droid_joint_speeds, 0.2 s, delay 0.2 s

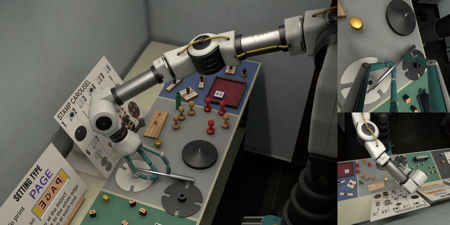R joints 76 -7 -102 33 -79 97 86, 493 86 26, -48 -14 -86, -64 72 25, 22, tips 0 -7 199, 34 20 200, -6 3 200. Torso joints 307. Base. Camera 74 830 1140, 31 -64 -70, -91 -40 -4

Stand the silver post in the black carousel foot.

[0.00, 0.00, 0.00, 0.00, 0.00, 0.00, 0.00, 0.88, 0.000, 0.000, 0.000, 0.000, 0.000, 0.000, -0.011, 0.005, 0.001, 0.000, 0.000, 0.000, 0.00]
